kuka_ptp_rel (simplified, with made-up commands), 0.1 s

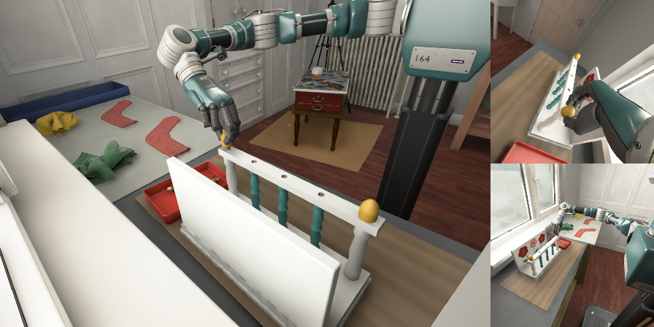R joints 83 52 -80 60 129 -80 -79, 610 -266 217, 3 17 -98, 13 98 18, 20, tips 16 29 124, 24 64 125, 6 63 125, -11 43 56, -22 41 51. Torso joints 711. Base. Camera 952 134 484, -59 -59 -55, -68 73 -5

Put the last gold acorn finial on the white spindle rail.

PTP_REL {A1 -0.03, A2 -0.02, A3 0.02, A4 0.06, A5 -0.02, A6 0.06, A7 0.05}
GRIP(4.5)
